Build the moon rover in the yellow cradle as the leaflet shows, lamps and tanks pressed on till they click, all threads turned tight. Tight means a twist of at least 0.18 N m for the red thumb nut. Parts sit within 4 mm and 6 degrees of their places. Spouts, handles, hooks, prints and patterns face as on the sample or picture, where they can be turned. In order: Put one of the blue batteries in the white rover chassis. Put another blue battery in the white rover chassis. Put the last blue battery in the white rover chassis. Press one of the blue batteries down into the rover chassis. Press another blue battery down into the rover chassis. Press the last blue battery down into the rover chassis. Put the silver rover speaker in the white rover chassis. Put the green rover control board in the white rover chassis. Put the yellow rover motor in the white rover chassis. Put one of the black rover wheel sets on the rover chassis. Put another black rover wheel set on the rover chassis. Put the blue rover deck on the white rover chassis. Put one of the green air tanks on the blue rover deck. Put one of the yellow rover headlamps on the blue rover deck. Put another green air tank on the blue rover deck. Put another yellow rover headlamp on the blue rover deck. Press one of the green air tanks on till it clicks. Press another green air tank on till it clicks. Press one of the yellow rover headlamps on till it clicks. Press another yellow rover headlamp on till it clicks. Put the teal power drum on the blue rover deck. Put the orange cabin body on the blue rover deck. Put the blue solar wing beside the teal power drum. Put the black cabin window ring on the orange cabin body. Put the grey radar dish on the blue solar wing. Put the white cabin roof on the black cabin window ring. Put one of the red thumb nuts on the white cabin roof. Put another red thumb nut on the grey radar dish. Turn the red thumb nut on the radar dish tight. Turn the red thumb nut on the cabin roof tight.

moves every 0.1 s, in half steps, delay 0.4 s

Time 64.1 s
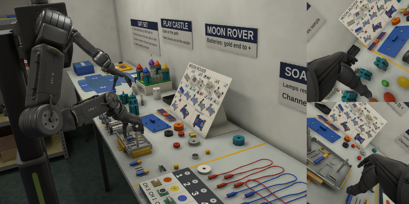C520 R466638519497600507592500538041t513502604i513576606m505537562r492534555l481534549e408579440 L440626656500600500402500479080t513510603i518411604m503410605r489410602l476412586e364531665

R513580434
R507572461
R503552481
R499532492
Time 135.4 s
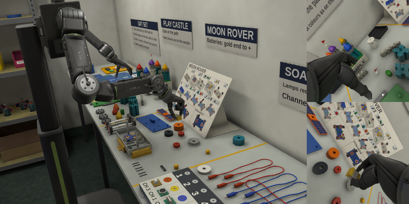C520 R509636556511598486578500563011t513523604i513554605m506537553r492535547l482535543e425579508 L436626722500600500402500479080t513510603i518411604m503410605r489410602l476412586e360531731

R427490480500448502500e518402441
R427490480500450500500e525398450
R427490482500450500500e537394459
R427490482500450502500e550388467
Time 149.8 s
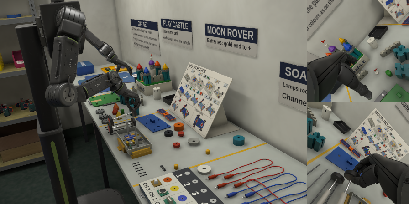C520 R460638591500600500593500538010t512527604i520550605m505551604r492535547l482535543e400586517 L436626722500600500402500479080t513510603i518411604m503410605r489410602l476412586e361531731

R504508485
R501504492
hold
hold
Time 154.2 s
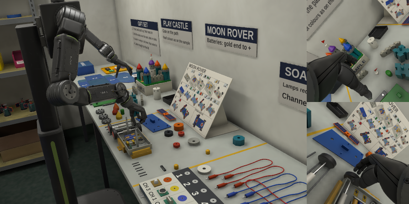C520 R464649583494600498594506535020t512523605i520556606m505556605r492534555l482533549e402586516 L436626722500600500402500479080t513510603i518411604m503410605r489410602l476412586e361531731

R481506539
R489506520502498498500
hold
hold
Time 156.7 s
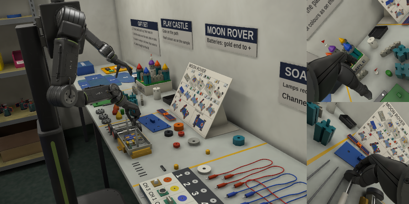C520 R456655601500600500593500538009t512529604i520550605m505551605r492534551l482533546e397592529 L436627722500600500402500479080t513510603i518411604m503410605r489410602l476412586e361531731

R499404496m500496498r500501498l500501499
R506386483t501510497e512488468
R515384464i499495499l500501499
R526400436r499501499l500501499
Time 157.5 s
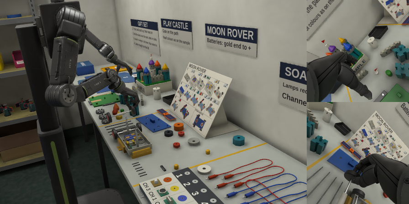C520 R458632596500600501593500538010t513528604i520550605m505551605r492535547l482535543e399589521 L435627722500600500402500479080t513510603i518411604m503410605r489410602l476412586e360531731

R550468376
R550470378
R552470378
R552472378
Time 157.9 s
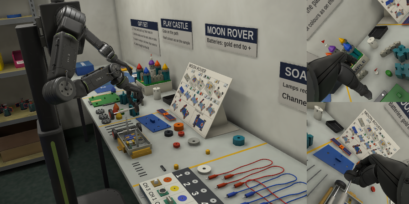C520 R466625577500600501593500538010t513528604i520550606m505551605r491536547l482535543e404576504 L436626722500600500402500479080t513510603i518411604m503410605r489410602l476412586e360531731

R552474378e507400451
R547496389e487444476
R541534403e483488496
R529574429
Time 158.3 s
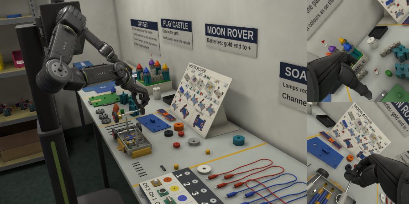C520 R474620556500600501592500538010t513528604i520550606m505551605r492536547l482535543e407558490 L436626722500600500402500479080t513510603i518411604m503410605r489410602l476412586e360531731

R515604460
R504606483
R499588496
R498558500
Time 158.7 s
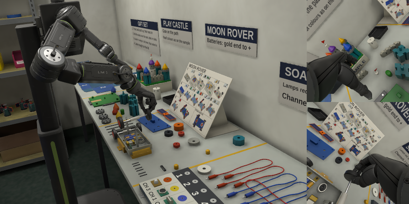C520 R481624540500600501592500538010t513528604i520550606m505551605r492536547l482535543e406552487 L436626722500600500402500479080t513510603i518411604m503410605r489410602l476412586e360531731

R498534500
R498516498
R498508498
hold
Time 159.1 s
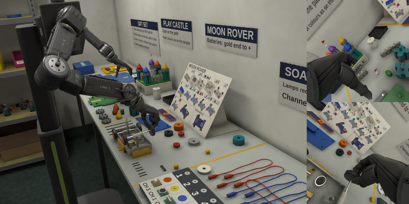C520 R482639538500600501593500538010t513528604i520550606m505551605r492536547l482535543e407560491 L436626722500600500402500479080t513510603i518411604m503410605r489410602l476412586e360531731

hold
hold
R498510500499504504500t502510497
R498522502497506506500
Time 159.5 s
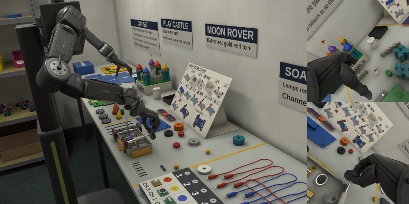C520 R482641538500600500593500538010t513528604i520550606m505551605r492536547l482535543e407561492 L436626722500600500402500479080t513510603i518411604m503410605r489410602l476412586e360531731

R498534502497506506500
R498538502
R498530500
R498520500
hold
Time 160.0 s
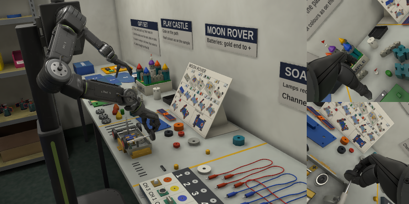C520 R482644538498600499593502536010t513528604i520550606m505551605r492536547l482535543e407564493 L436626722500600500402500479080t513510603i518411604m503410605r489410602l476412586e360531731

hold
hold
hold
R500512498498500502500
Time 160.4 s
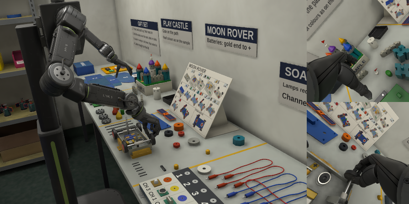C520 R482649538497600499594503535010t513528604i520550606m505551605r492536547l482535543e407567495 L436626722500600500402500479080t513510603i518411604m503410605r489410602l476412586e360531731

R502522498498498502500
R500524498
R500516498
R498508500
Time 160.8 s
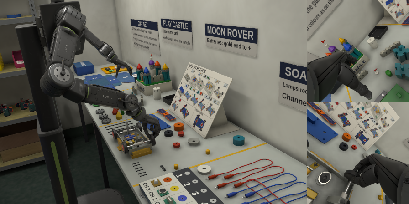C520 R482649538497600499594504535010t513528604i520550606m505551605r492536547l482535543e408567495 L436626722500600500402500479080t513510603i518411604m503410605r489410602l476412586e360531731

Rt501508498i499496498m500498499
Rt500503500i500499500m500499500
Rt500499500i500501500m500501500
Rt500499500i500501500m500501500
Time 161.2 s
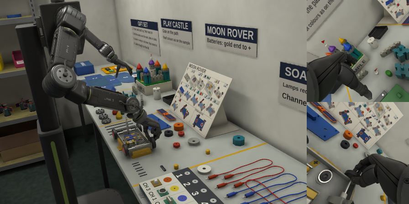C520 R482653538496600498593505536010t513528604i520550606m505551605r492536547l482535543e409568496 L436626722500600500402500479080t513510603i518411604m503410605r489410602l476412586e360531731

Rt500498500i500502500m500502500
Rt500498500i500503500m500503500
hold
Ri500503500m500501500r500498502l500499503
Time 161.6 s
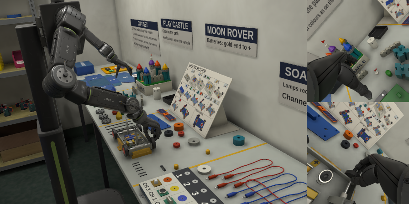C520 R482653538496600498593505536013t513526605i520551606m506552605r492536547l482535543e409568496 L436626722500600500402500479080t513510603i518411604m503410605r489410602l476412586e360531731

Ri500501500r500497503
Rr500500504l501498505
Rr500500503l500500503
Rr500500502l500500502
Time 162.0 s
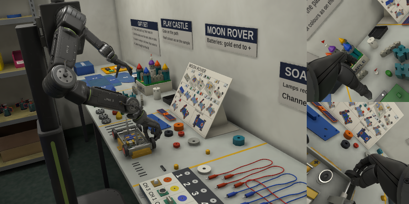C520 R482653538496600498593505536017t513524605i520554606m506554605r492536547l482535543e409568496 L436626722500600500402500479080t513510603i518411604m503410605r489410602l476412586e360531731

Rr500500502l500500501
Rr500500502l500500501
Rl500500501
Rr500500502
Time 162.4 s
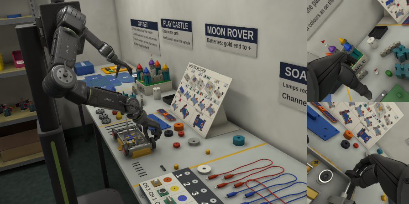C520 R482653538496600498593505536018t513524605i520555606m506554605r492534552l482534548e409568496 L436626722500600500402500479080t513510603i518411604m503410605r489410602l476412586e360531731

Rl501500501
R499492506
R498478518r500499501
R498470545500498500500t500496500i500503500m500504501l500499501
R494470577500496500500
R494476606502494498500m500503500
R495484624502494498500
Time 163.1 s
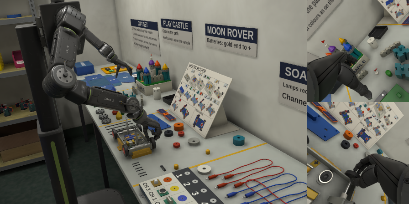C520 R482652539496600498593505536018t513524605i520555606m506554605r492534555l482534549e409569497 L436626722500600500402500479080t513510603i518411604m503410605r489410602l476412586e360531731

R496492630502494498500
R496496630502494498500
R496498630502494498500
R496498630504494497500
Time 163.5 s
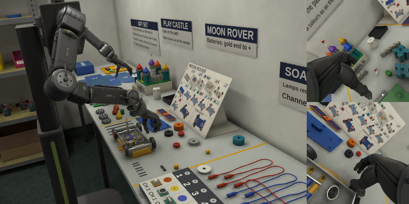C520 R481648554496600498592504538024t513520605i520558606m506558605r492533555l482533550e408575502 L436626722500600500402500479080t513510603i518411604m503410605r489410602l476412586e360531731

R494498630504494497500
R494500630504494497500
R493504628501494496500
R495512626501494496500
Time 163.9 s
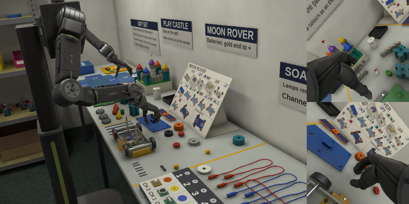C520 R481648576498600498591503541025t513520605i520558606m506558605r492533555l482533550e409587516 L436626722500600500402500479080t513510603i518411604m503410605r489410602l476412586e360531731

R494522606502494498500
R496530575
R498528543
R498518518
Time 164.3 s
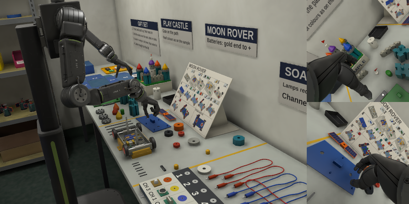C520 R481649598499600499590501544025t513520605i520558606m506558605r492533555l482533550e410595533 L436626722500600500402500479080t513510603i518411604m503410605r489410602l476412586e360531731

R499510506
hold
hold
hold
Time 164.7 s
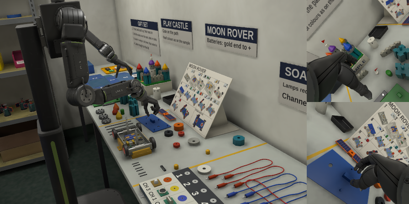C520 R481653609500600500589501546025t513520605i520558606m506558605r492533555l482533550e412597541 L436627722500600500402500479080t513510603i518411604m503410605r489410602l476412586e360531731

R498516498
R497530496502498498500
R497540496
R499538496t500505500i499496500m500497500
R500528498t500507500i499494500m500495500
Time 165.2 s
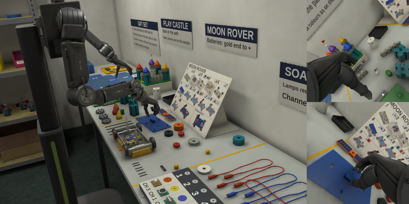C520 R481654609500600500589500546025t513520605i520558606m506558605r492533555l482533550e412598542 L435627722500600500402500479080t513510603i518411604m503410605r489410602l476412586e360531731

R500518498t500507500i500494500m500495500
Rt500506500i500494500m500495500
Rm500495500
Rt500504498i500497499m500499499
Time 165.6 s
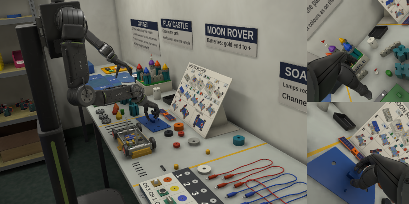C520 R481660609500600500588499547021t513522605i520556606m506556605r492533555l482533550e412598543 L436626722500600500402500479080t513510603i518411604m503410605r489410602l476412586e360531731

Rt501510496i499495498m499498498r500501498l500500498
Rt501514494i499494497m499496497r500500497l501500498
Rt501514495
Ri499493497m500495498r500500498l501501498
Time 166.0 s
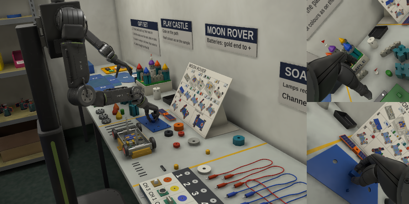C520 R481661609501600500588499547011t513527605i520551606m506551606r492533555l482533550e412598543 L436626722500600500402500479080t513510603i518411604m503410605r489410602l476412586e360531731

Rt502512496r500500498
Rr500500498l500500498
hold
R498486498r500500498l500500498
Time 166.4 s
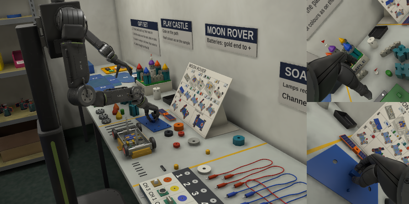C520 R481662609501600500588499547009t512529604i520551605m505552604r492533553l482533548e412598543 L436627722500600500402500479080t513510603i518411604m503410605r489410602l476412586e360531731

R498466498
R497434492
R494404485r500501498l500501498e499492466
R487388465500502500500t502511497e495486448
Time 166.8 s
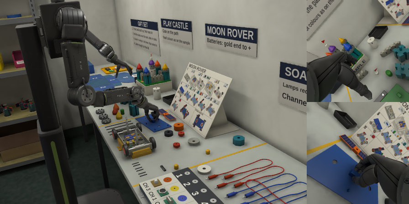C520 R481661609500600500588499547009t512529604i520551605m505552604r492533551l482533546e412598543 L436627722500600500402500479080t513510603i518411604m503410605r489410602l476412586e360531731

R478388442
R468402418500504500500
R462424396500506502500r499501499l500501499
R455446381
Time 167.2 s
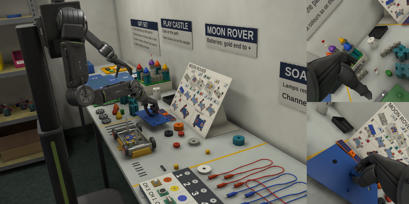C520 R480648607501600500589499546009t512529604i520551605m505551604r492534548l482534544e411597538 L436627722500600500402500479080t513510603i518411604m503410605r489410602l476412586e360531731

R452462373498506500500
R450472372498506500500
R450476370498506500500
R450478370500506500500
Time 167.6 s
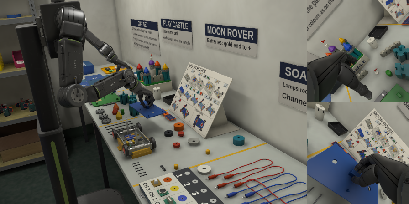C520 R474634592500600501590499544010t513529604i520551605m505551604r491535547l482535543e405590523 L436627722500600500402500479080t513510603i518411604m503410605r489410602l476412586e360531731

R452480371500506500500
R456486387498506500500
R466494414
R478502440498504500500
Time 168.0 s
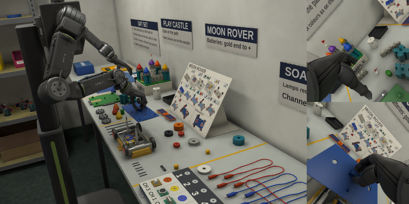C520 R466630571500600501591500541010t513529604i520550605m505551604r491535547l482535542e394576506 L436626722500600500402500479080t513510603i518411604m503410605r489410602l476412586e361531731

R487504465
R495504480
R497502490
hold
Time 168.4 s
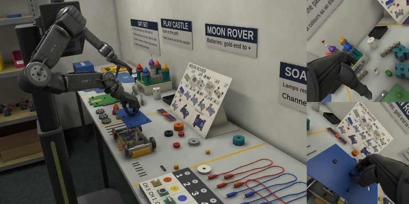C520 R459628555500600500592500538010t513529604i520550605m505551604r491535547l482535542e386561497 L435626721500600500402500479080t513510603i518411604m503410605r489410602l476412586e361531731

hold
hold
R500518498498502500500
R500538498498504500500
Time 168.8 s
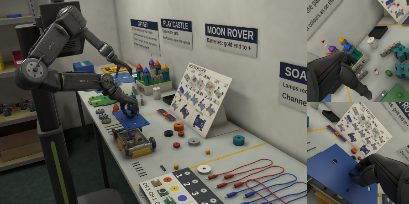C520 R459629553500600500593500538010t513529604i520550605m505551604r491535547l482535542e385559496 L436626722500600500402500479080t513510603i518411604m503410605r489410602l476412586e361531731

R500558498
R500568500
R498566500
R498558500
R498542498
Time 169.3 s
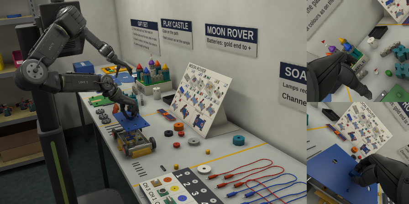C520 R459632553500600499593501536010t513529604i520550605m505551604r491535547l482535542e385563498 L435626722500600500402500479080t513510603i518411604m503410605r489410602l476412586e361531731

R500526498
hold
hold
hold
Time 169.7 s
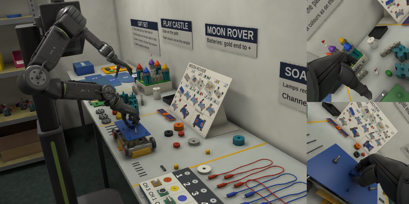C520 R459643553500600499593501536010t513529604i520550605m505551604r491535547l482535542e385568502 L436626722500600500402500479080t513510603i518411604m503410605r489410602l476412586e360531731

hold
R500512500498502500500
R500526500
R500532500
